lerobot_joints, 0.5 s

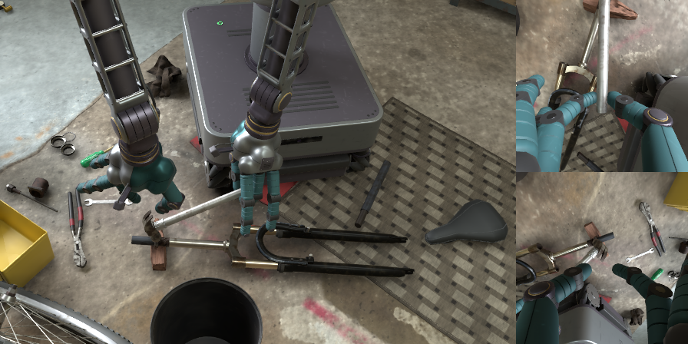R joints 44 90 7 71 111 -30 -38, 491 -443 256, -17 1 -99, -51 -86 8, 42, tips 0 -36 232, 37 161 210, 0 34 235, -37 164 206. L joints -27 118 -13 68 161 2 -119, 446 -190 193, 3 -15 -99, -98 -17 0, 14, tips 0 23 231, 37 -125 232, 0 -19 234, -37 -124 232. Torso joints 17. Camera 1372 -421 1402, -62 18 -76, 20 98 7
{"right_j1.pos": 44.0, "right_j2.pos": 89.6, "right_j3.pos": 7.1, "right_j4.pos": 71.1, "right_j5.pos": 111.4, "right_j6.pos": -30.1, "right_j7.pos": -37.8, "right_grip.pos": 21, "right_thumb_x.pos": 0.0, "right_thumb_y.pos": -36.2, "right_thumb_z.pos": 232.0, "right_index_x.pos": 36.8, "right_index_y.pos": 161.0, "right_index_z.pos": 209.6, "right_middle_x.pos": 0.0, "right_middle_y.pos": 33.7, "right_middle_z.pos": 234.5, "right_ring_x.pos": -36.8, "right_ring_y.pos": 164.1, "right_ring_z.pos": 206.3, "left_j1.pos": -26.9, "left_j2.pos": 117.8, "left_j3.pos": -12.5, "left_j4.pos": 68.2, "left_j5.pos": 161.0, "left_j6.pos": 2.3, "left_j7.pos": -118.9, "left_grip.pos": 7, "left_thumb_x.pos": 0.0, "left_thumb_y.pos": 22.9, "left_thumb_z.pos": 231.0, "left_index_x.pos": 36.8, "left_index_y.pos": -124.8, "left_index_z.pos": 232.2, "left_middle_x.pos": 0.0, "left_middle_y.pos": -19.3, "left_middle_z.pos": 234.0, "left_ring_x.pos": -36.8, "left_ring_y.pos": -124.1, "left_ring_z.pos": 231.7, "t1.pos": 16.6}

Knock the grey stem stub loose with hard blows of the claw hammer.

{"right_j1.pos": 47.9, "right_j2.pos": 89.1, "right_j3.pos": 9.1, "right_j4.pos": 71.0, "right_j5.pos": 119.3, "right_j6.pos": -28.1, "right_j7.pos": -29.6, "right_grip.pos": 21, "right_thumb_x.pos": 0.0, "right_thumb_y.pos": -36.4, "right_thumb_z.pos": 231.9, "right_index_x.pos": 36.9, "right_index_y.pos": 164.8, "right_index_z.pos": 206.0, "right_middle_x.pos": 0.0, "right_middle_y.pos": 33.8, "right_middle_z.pos": 234.5, "right_ring_x.pos": -36.9, "right_ring_y.pos": 163.6, "right_ring_z.pos": 206.8, "left_j1.pos": -26.9, "left_j2.pos": 117.7, "left_j3.pos": -12.5, "left_j4.pos": 68.3, "left_j5.pos": 160.9, "left_j6.pos": 2.4, "left_j7.pos": -119.0, "left_grip.pos": 0, "left_thumb_x.pos": 0.0, "left_thumb_y.pos": 5.7, "left_thumb_z.pos": 224.1, "left_index_x.pos": 36.9, "left_index_y.pos": -124.6, "left_index_z.pos": 232.3, "left_middle_x.pos": 0.0, "left_middle_y.pos": 8.1, "left_middle_z.pos": 222.3, "left_ring_x.pos": -36.9, "left_ring_y.pos": -124.2, "left_ring_z.pos": 231.6, "t1.pos": 16.2}
